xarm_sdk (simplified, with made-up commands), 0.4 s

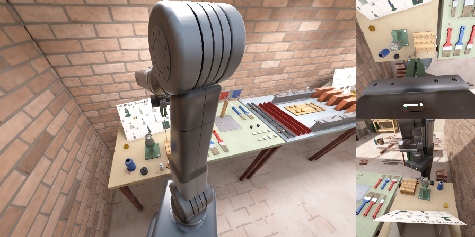R 397 188 352, 1 -1 -100, 42 -91 1, 5. Base. Camera -87 16 768, 74 14 -66, 19 -98 0
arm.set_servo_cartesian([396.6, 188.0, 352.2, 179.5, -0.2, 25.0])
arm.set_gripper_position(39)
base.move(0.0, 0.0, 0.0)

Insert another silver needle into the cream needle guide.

arm.set_servo_cartesian([365.5, 268.3, 390.4, 180.1, 0.3, 24.9])
arm.set_gripper_position(0)
base.move(-0.1, -0.2, 0.0)
